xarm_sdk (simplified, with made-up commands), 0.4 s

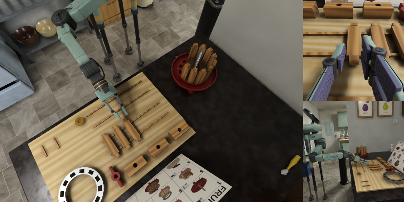R 839 -336 835, 91 9 -41, 10 -100 0, 25. Base. Camera 1126 -355 1551, -34 22 -91, 53 85 0
arm.set_servo_cartesian([838.7, -335.7, 834.6, 179.8, -66.0, 5.7])
arm.set_gripper_position(178)
base.move(0.0, 0.0, 0.0)

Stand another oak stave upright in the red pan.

arm.set_servo_cartesian([843.0, -336.5, 816.9, 179.9, -66.0, 5.6])
arm.set_gripper_position(221)
base.move(0.1, -0.1, 0.0)
